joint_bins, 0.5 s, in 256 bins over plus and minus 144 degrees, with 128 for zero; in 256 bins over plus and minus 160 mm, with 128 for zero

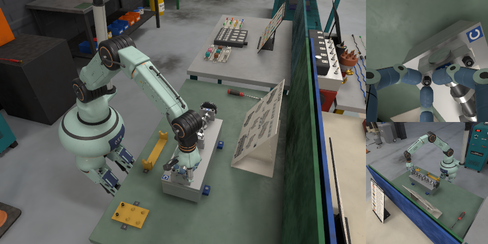R joints 23 34 78 4 61 -145, 524 -227 176, 0 0 -100, -50 86 0, 16, tips 0 -16 132, 14 8 132, -14 8 132. Torso joints 266. Base. Camera 714 -770 945, -26 70 -66, 94 33 -2

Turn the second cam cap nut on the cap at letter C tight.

128 128 128 128 128 120 10 128 130 128 126 126 128 134 125 128 128 128 128 128
